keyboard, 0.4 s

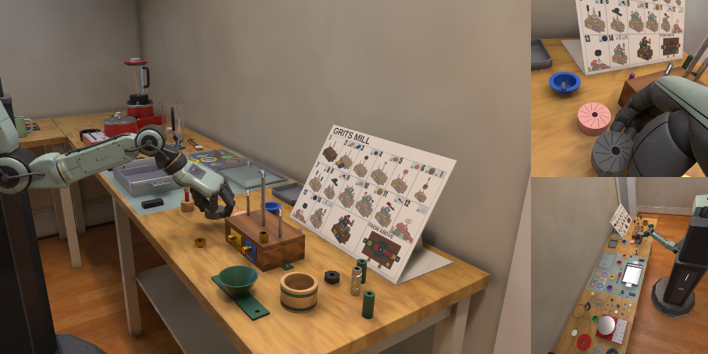R -142 489 1141, 12 94 32, 94 0 -35, 49, tips 19 19 148, 31 88 150, 9 87 149, -13 50 69. Base. Camera 1327, 0 33 94, 100 0 0

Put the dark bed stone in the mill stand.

> d27 r85 s27 e14 x15 middle -1 1 0 ring -1 1 -2
